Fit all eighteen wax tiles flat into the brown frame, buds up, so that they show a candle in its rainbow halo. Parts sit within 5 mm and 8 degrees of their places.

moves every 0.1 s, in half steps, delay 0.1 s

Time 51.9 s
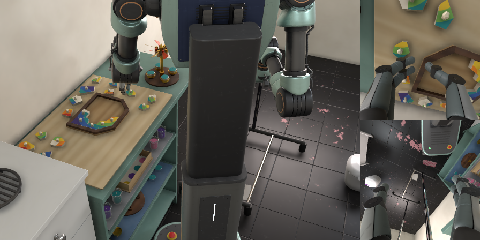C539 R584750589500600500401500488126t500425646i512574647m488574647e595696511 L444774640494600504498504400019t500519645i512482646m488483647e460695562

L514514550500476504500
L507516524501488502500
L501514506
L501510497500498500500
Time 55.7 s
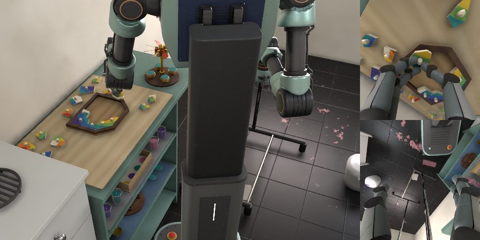C539 R584750589500600500401500488126t500425646i512574647m488574647e595696511 L431771621492600503551507414001t500510645i512488647m488495646e449699540

L438500388503446501500
L439500389503446501500
L449506405503454501500
L462512427503464501500
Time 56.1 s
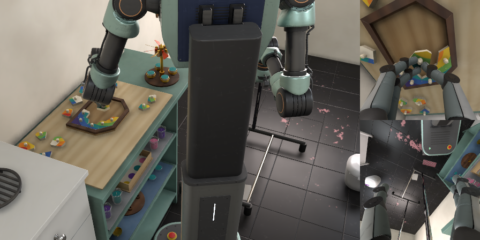C539 R584750589500600500401500488126t500425646i512574647m488574647e595696511 L419772599490599502579509439001t500510645i512488647m488496646e436694520

L478520457502478499500
L488524477500488500500
L496520490
L501510497
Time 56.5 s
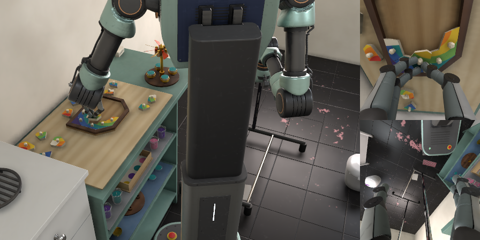C539 R584750589500600500401500488126t500425646i512574647m488574647e595696511 L414776591490599501587509451001t500510645i512488647m488496646e434693516

L503502501
L502500499
hold
hold
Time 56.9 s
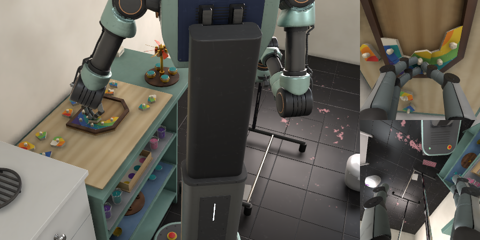C539 R584750589500600500401500488126t500425646i512574647m488574647e595696511 L414777591490599501587509451001t500510645i512488647m488496646e434693516

hold
L500506500
L500514500
L501516497
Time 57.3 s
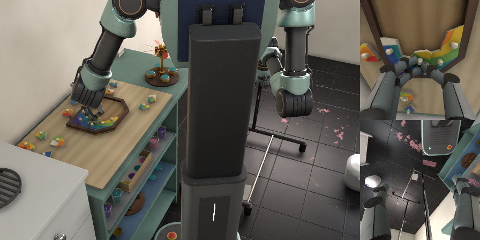C539 R584750589500600500401500488126t500425646i512574647m488574647e595696511 L414779591490599501587509451001t500510645i512488647m488496646e435693517

L500510496
L500506496500502500500
L501504497
hold
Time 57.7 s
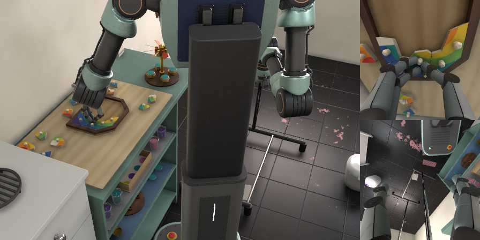C539 R584750589500600500401500488126t500425646i512574647m488574647e595696511 L414781590490599501586509451001t500510645i512488647m488496646e435694517

L502500499
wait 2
Lt500499500i500503499
L502500499t500501500i500501500
Lt500502500i500498500m500498500
Lt500503500i500497500m500497500
Lt500504500i500496500m500495500
L501494497t500508500i500494499m500490500
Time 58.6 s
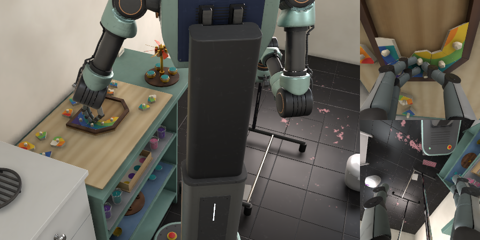C539 R584750589500600500401500488126t500425646i512574647m488574647e595696511 L414781590490599501586509450006t500512645i512485647m488493646e435694517

L501480497t500509501i500496500m500490501
L497464499500498500500t500506501i500499500
L488460507502492499500t500501500
L472466515501484497500
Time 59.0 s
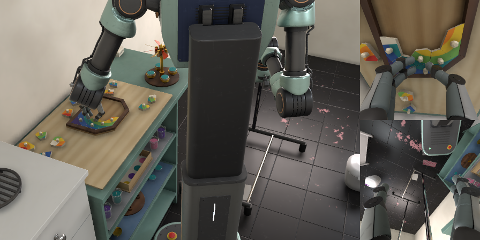C539 R584750589500600500401500488126t500425646i512574647m488574647e595696511 L413776591490599501587509452020t500520646i512482647m488484646e432692516

L442480531500468496500m500499500
L415492545500452493500m500499500
L400498555501444490500
L397498554503442489500
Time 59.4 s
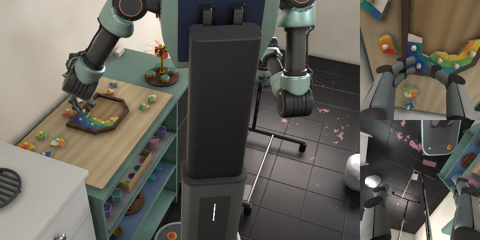C539 R584750589500600500401500488126t500425646i512574647m488574647e595696511 L398774599495600499598504480019t500519645i512483647m488483646e425689529

L414502543503452493500
L435508533502462496500
L462514519502476499500
L479516508502488499500
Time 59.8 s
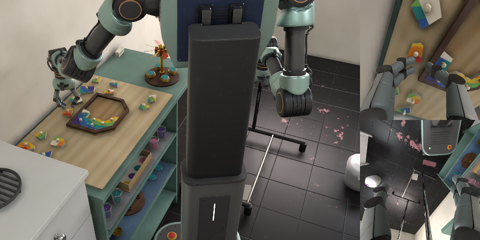C539 R584750589500600500401500488126t500425646i512574647m488574647e595696511 L383775607500600500600500509019t500519645i512483647m488483646e423685545

L496514500
L502508499
hold
hold
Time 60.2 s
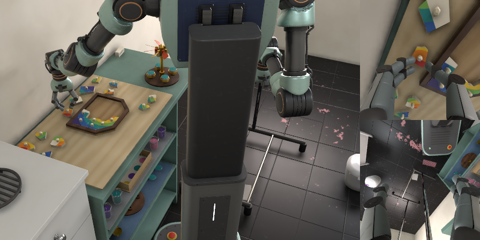C539 R584750589500600500401500488126t500425646i512574647m488574647e595696511 L382778607500600500600500510019t500519645i512483647m488483646e423684548

L501498497
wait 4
L502510499
L502522499
L503522498
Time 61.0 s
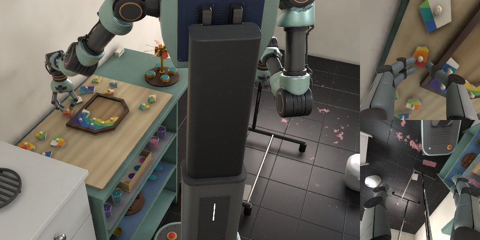C539 R584750589500600500401500488126t500425646i512574647m488574647e595696511 L382780607500600500600500510019t500519645i512483647m488483646e424684551

L502514499
L503508498
hold
hold
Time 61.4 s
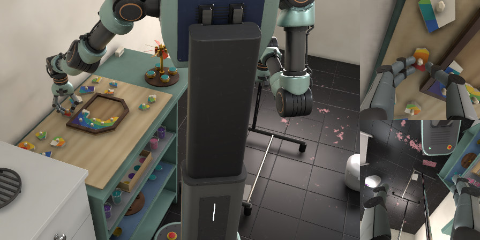C539 R584750589500600500401500488126t500425646i512574647m488574647e595696511 L382783607500600500600500510019t500519645i512483647m488483646e425684553

hold
Lt500495500i500506500m500505500
L502500499
Li500506500
L502498499t500495500i500506499m500505500
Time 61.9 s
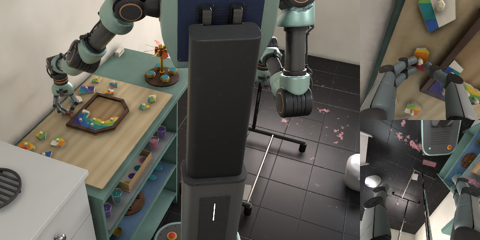C539 R584750589500600500401500488126t500425646i512574647m488574647e595696511 L382783607500600500600500510010t500515645i512488647m488487647e425684553

Lt500495500i500506499m500505500
L501492497t500501500i500501500m500505500
L501480497t500501500m500505500
L503466498m500505500
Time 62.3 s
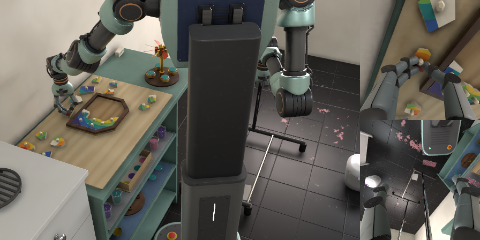C539 R584750589500600500401500488126t500425646i512574647m488574647e595696511 L382782607500600500600500510006t500514646i512489647m488492647e425684552

L508456498500510500500t500495498i500504498m500501499
L514456496501526502500t500494498m500500499
L525462494501554502500
L536470494501576502500t500496499
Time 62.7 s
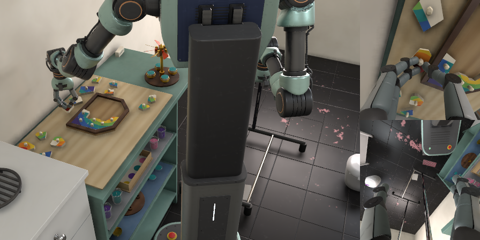C539 R584750589500600500401500488126t500425646i512574647m488574647e595696511 L385774607499600501600501491003t500512645i512489647m488494646e423685542

L542480493500590500500i500505499
L544490492500596500500
L545498493502596499500t500498499
L545498493502598499500
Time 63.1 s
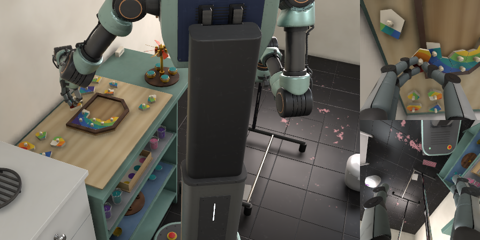C539 R584750589500600500401500488126t500425646i512574647m488574647e595696511 L393772606500600501573501432003t500512645i512489647m488494646e424687536

L544498492502596499500
L544498492502596499500
L544498492502596499500
L542498493502594499500
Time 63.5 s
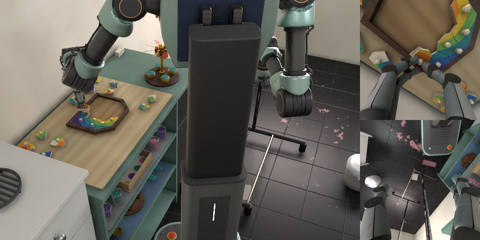C539 R584750589500600500401500488126t500425646i512574647m488574647e595696511 L402772604502600502514502401003t500512645i512489647m488494646e426689531

L542498493502596499500
L542498493502596499500
L544498492502598499500
L544498492499598498500
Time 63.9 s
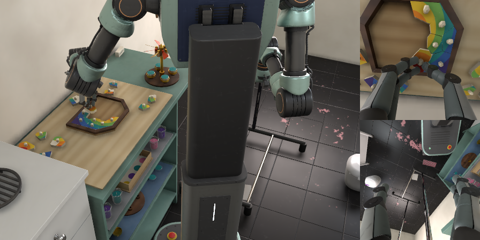C539 R584750589500600500401500488126t500425646i512574647m488574647e595696511 L411772603504600502448503414003t500512645i512489647m488493646e429691528

L544498494499596498500
L544498494499596498500
L542498493501594497500
L542498493501594497500
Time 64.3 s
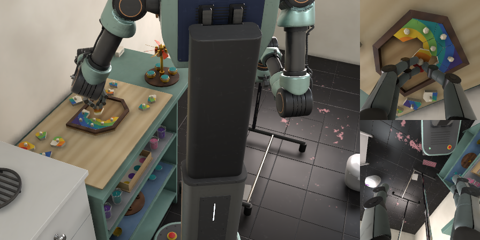C539 R584750589500600500401500488126t500425646i512574647m488574647e595696511 L419772602505600498406504465003t500512645i512489647m488493646e433694528

L536504494500580500500
L530512496500564500500
L518520496500540500500
L510524496500520500500
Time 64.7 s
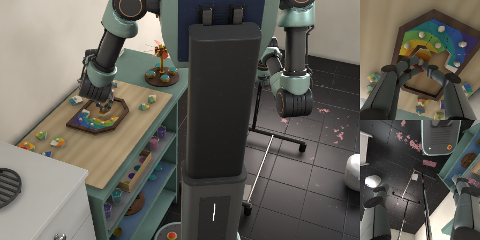C539 R584750589500600500401500488126t500425646i512574647m488574647e595696511 L425774601504600496401505511003t500512645i512489647m488493646e438696528

L503520498500508500500
L502510499
L499502498
hold
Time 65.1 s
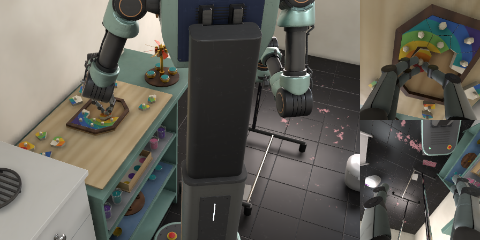C539 R584750589500600500401500488126t500425646i512574647m488574647e595696511 L426777601504600496401505514003t500512645i512489647m488493646e440697529

hold
L502498499
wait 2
L501500497500482500500
L501502497501468497500
L501508497501474497500
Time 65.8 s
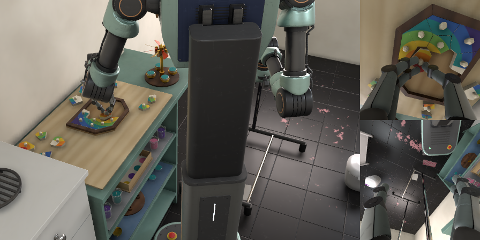C539 R584750589500600500401500488126t500425646i512574647m488574647e595696511 L426777601505600496400505506003t500512645i512489647m488493646e439697529

L501512497
L502512496
L501510494501500502500
L500506496
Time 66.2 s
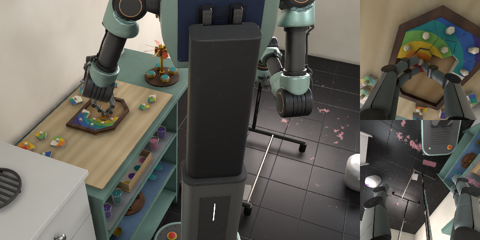C539 R584750589500600500401500488126t500425646i512574647m488574647e595696511 L426780601506600497400506499003t500512645i512489647m488493646e440697529

L501504497
hold
L502500499
hold
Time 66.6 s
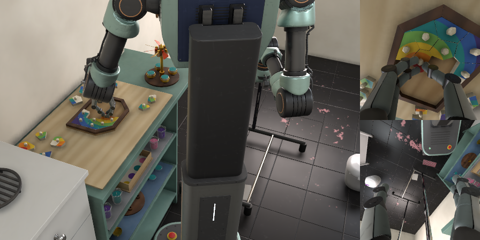C539 R584750589500600500401500488126t500425646i512574647m488574647e595696511 L426781600505600497400505499003t500512645i512490647m488493646e440697529

hold
L502500499t500499500i500503499
Lt500500501i500501500
Lt500502500i500498500m500498500
Lt500503500i500497500m500497500
Lt500505500i500496500m500495500
L502494499t500507500i500493499m500492500
L501480497t500508500i500495499m500492500
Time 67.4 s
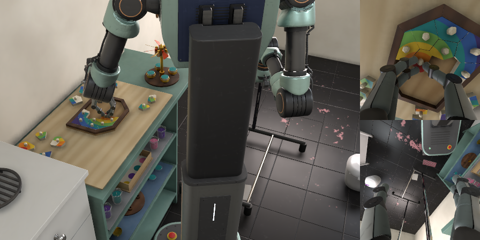C539 R584750589500600500401500488126t500425646i512574647m488574647e595696511 L426781600505600497400505499009t500515645i512486648m488490646e440697529

L498466497500498500500t500504500m500494501
L485460488500492500500t500500501
L466466476500482500500t500498500m500498501
L432478455503464501500
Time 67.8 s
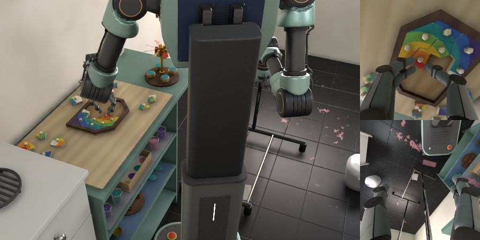C539 R584750589500600500401500488126t500425646i512574647m488574647e595696511 L424775599506600497400505495020t500520646i512482647m488483646e435695525

L402490436506446501500
L383498424506438501500
L376498421506434501500
L378498420504434502500
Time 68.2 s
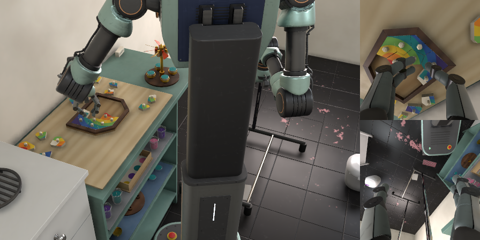C539 R584750589500600500401500488126t500425646i512574647m488574647e595696511 L403773586505600502409505459019t500519645i512482647m488483647e418681514

L382498422505434504500
L380498423503434505500
L379498422503432505500
L378498420503432505500
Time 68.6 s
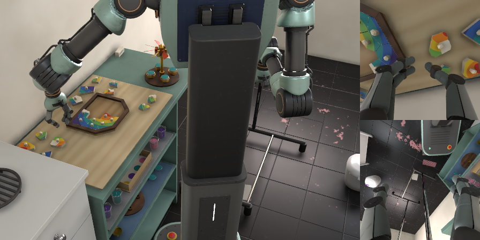C539 R584750589500600500401500488126t500425646i512574647m488574647e595696511 L378773571500600506438505422019t500519645i512482647m488483647e408669509

L383498424501436506500
L400502437500446504500
L427508453500458504500
L456514471500474504500
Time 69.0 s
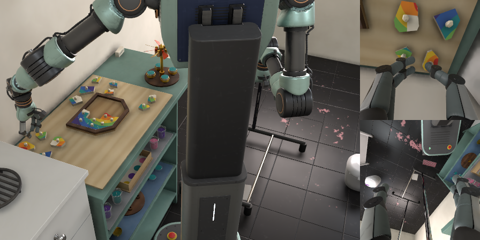C539 R584750589500600500401500488126t500425646i512574647m488574647e595696511 L356774557495600506475505403019t500519645i512482647m488483647e406667512

L478516483499486503500
L496514493
L501508497
L503504501
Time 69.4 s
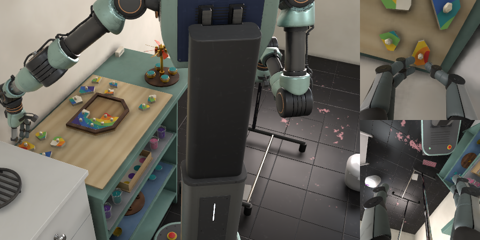C539 R584750589500600500401500488126t500425646i512574647m488574647e595696511 L351777554493600506485505401019t500519645i512482647m488483647e407671515

L502500499
hold
L502496499
hold
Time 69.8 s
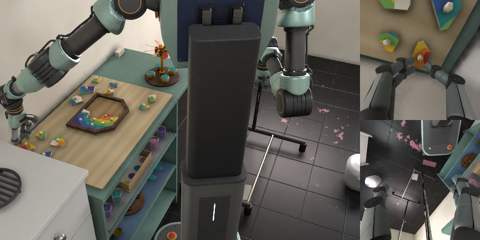C539 R584750589500600500401500488126t500425646i512574647m488574647e595696511 L351778554493600505484504401019t500519645i512482647m488483647e408671516

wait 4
L503496501
hold
hold
hold
L502510499
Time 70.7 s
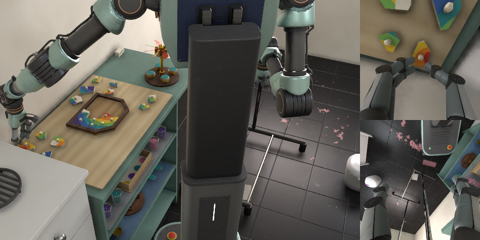C539 R584750589500600500401500488126t500425646i512574647m488574647e595696511 L351778554493600505484504401019t500519645i512482647m488483647e408671515

L500522500
L503524501
L503516501
hold
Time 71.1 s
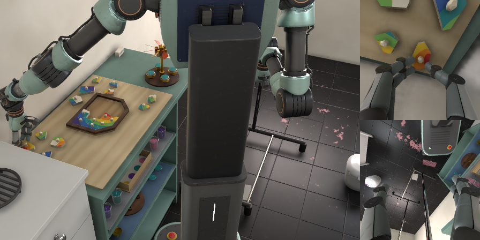C539 R584750589500600500401500488126t500425646i512574647m488574647e595696511 L351782554493600506484504401019t500519645i512482647m488483647e410674520

hold
L502498499
hold
hold
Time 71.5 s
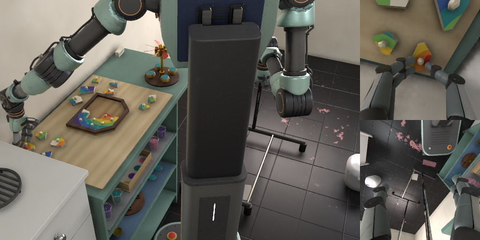C539 R584750589500600500401500488126t500425646i512574647m488574647e595696511 L351782554493600505484504401019t500519645i512482647m488483647e410675521

L502498499t500496500i500504500m500504500
Li500505500m500505500
Lt500496500m500505500
L502498499t500496500i500505500m500505500
Lt500496500i500505500m500505500
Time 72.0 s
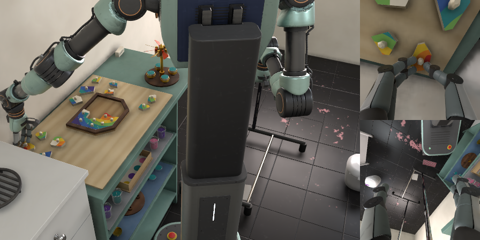C539 R584750589500600500401500488126t500425646i512574647m488574647e595696511 L351783554493600505484504401011t500515645i512486647m488487647e410675521

L502494499t500496500i500505500m500505500
L502480499t500501500i500501500m500506500
L504466500t500499499i500502499m500501499
L514456508500502500500t500496498i500504498m500502498
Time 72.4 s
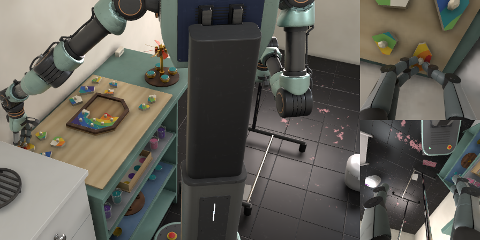C539 R584750589500600500401500488126t500425646i512574647m488574647e595696511 L351780554493600505484504401005t500513646i512488647m488493647e409672517

L533456520502506499500m500500499
L565460540502510499500t500496499
L595470559502514499500
L611482570502516496500
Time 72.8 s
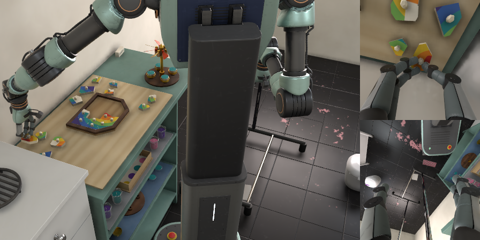C539 R584750589500600500401500488126t500425646i512574647m488574647e595696511 L360773560493600506479505402004t500512645i512489647m488493646e405665509

L617492576502516496500
L614498575502516496500
L614498575502518496500
L615496577502518496500
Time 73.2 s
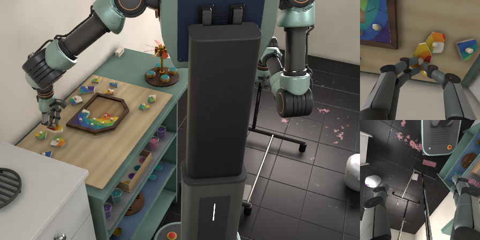C539 R584750589500600500401500488126t500425646i512574647m488574647e595696511 L383771575496600508468506405004t500512645i512488647m488493646e410672508

L613496574502516496500
L617498576502516496500
L613498574502518499500
L616498574502518499500
